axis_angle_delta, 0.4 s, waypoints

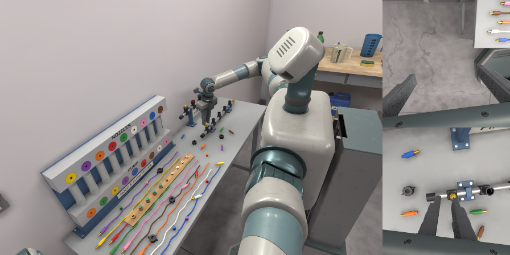R 520 -451 104, 13 -6 -99, -41 -91 0, 23. L 397 601 261, 0 0 -100, 0 -100 0, 128. Base. Camera 76 613 876, 38 -73 -57, -91 -40 -9

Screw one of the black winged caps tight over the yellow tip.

right position: -0.9 15.9 -0.1; rotation: 0.06 0.15 0.99 9.8; gripper: 2.6
left position: 0.1 0.1 -0.1; rotation: -0.96 0.29 0.04 0.1
base: 0.0 0.0 0.0
